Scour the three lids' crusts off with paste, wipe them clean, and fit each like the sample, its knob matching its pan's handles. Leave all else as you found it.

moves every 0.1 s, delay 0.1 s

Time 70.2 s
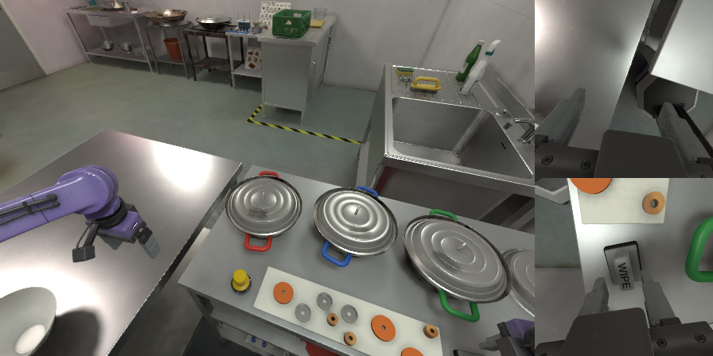C544 R616654268499600500518500598043e606595184 L417631321500600500597500477094e368564254

hold
hold
hold
R500509500e503495501
R499518501500499500500e506492503
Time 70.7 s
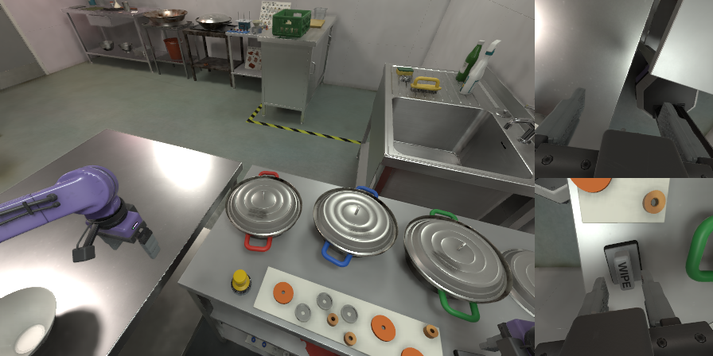C544 R616654267500600500518500598043e606595184 L417631321500600500597500477094e368564254

R499525501e509488504
R499526501e510486505
R500523500e509487505
R500518500e508489506
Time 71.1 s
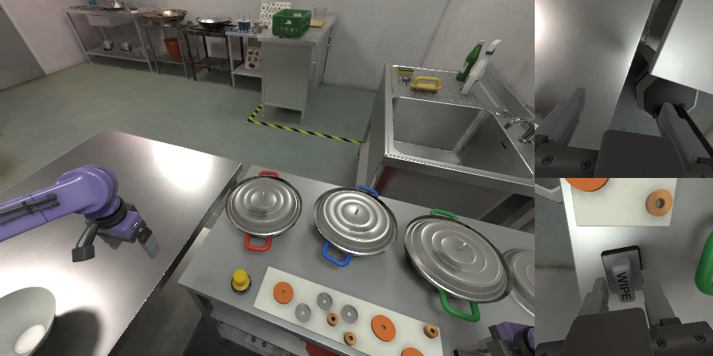C544 R616660268500600500517500599043e609592185 L417630321500600500597500477094e368564254

R500512500e506491504
Re506489503
hold
hold
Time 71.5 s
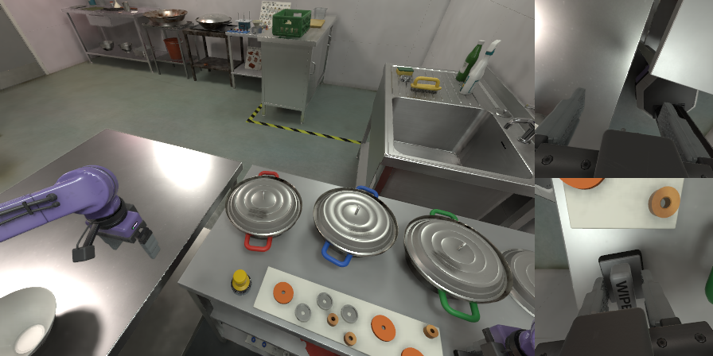C544 R616664268500600500517500599043e611589187 L417631321500600500597500477094e368564254

R500500500
R500500500500500500460
R500500500500500500460
R500500500500500500474e503494503
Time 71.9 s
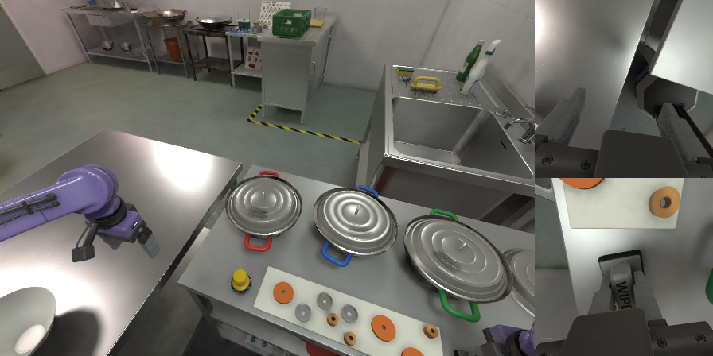C544 R616664268500600500517500599023e612587187 L417630321500600500597500477094e368564254

hold
R501501500
hold
R501498500
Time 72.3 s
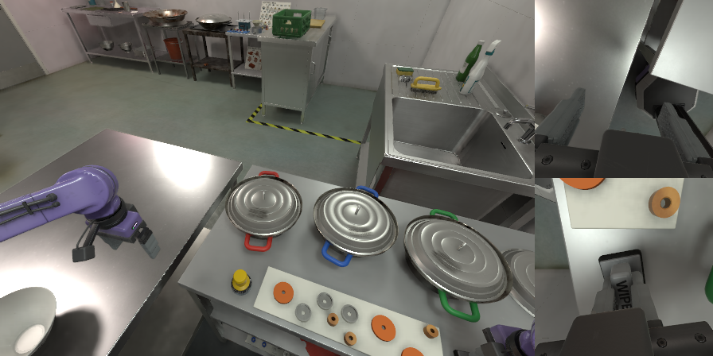C544 R616664268500600500517500599021e612586187 L417631321500600500597500477094e368564254

R500483501500502500500
R498465504500504500500
R494448510500510500500
R488443517500517500500e511480511
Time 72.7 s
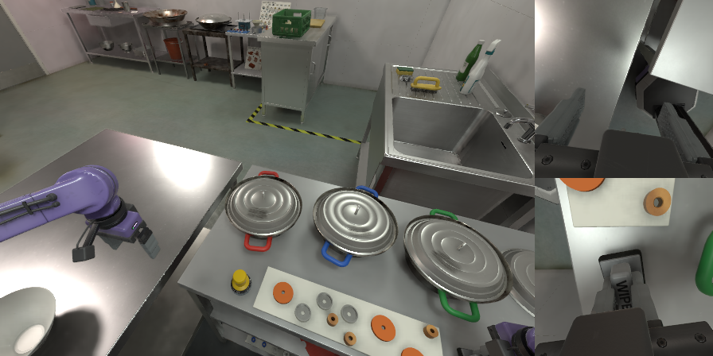C544 R616658268500600500519500598021e612584187 L417630321500600500597500477094e368564254

R478451530500522500500e523482527
R467465543499524500500e535487546
R457479553499524500500e543488564
R452489557500524500500
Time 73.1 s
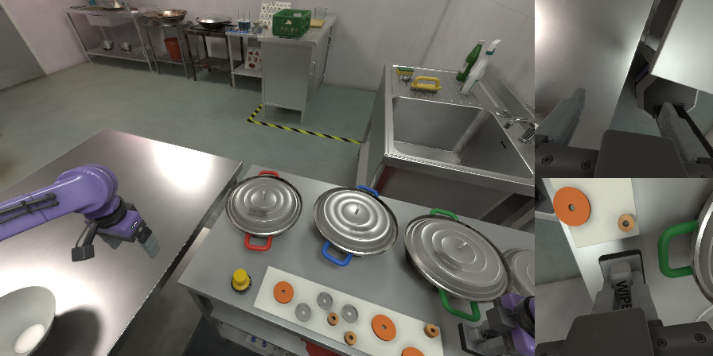C544 R609643278500600500540500591021e618578193 L418630321500600500597500477094e368564254

R447494557500524500500
R443495554501525501500
R439495550501525501500
R437496546501525501500
